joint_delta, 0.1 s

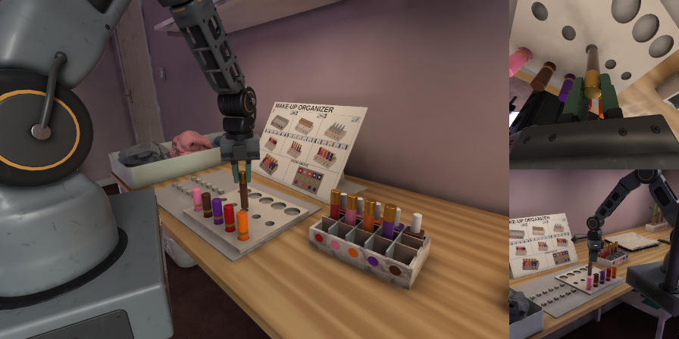R joints -37 32 114 0 34 -31, 393 249 122, 0 0 -100, 93 -37 0, 20. Torso joints 517. Base. Camera 196 -352 358, 34 88 -33, 93 -38 -5

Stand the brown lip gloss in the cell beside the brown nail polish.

R527460502500539473480 B500500500
